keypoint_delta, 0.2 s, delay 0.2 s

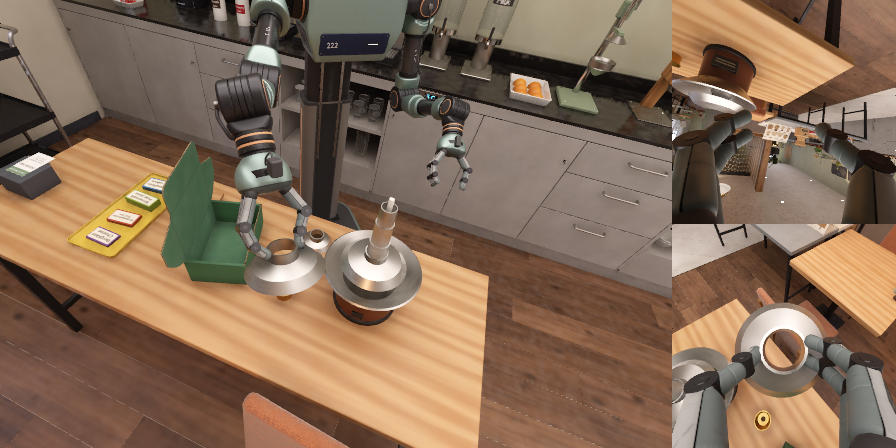R -54 409 341, 29 72 -63, -86 -9 -50, 43, tips 0 -31 145, 12 30 146, -12 27 146. L 390 577 759, -7 57 -82, 99 13 0, 70, tips 0 44 145, 12 -43 147, -12 -43 147. Base. Camera 814, 6 72 69, 100 -9 0

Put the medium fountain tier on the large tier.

R565471549491510511521513519t500526492i500479494m500481494 L500500501505500499496499499t500500500i500500500m500500500 B500500500
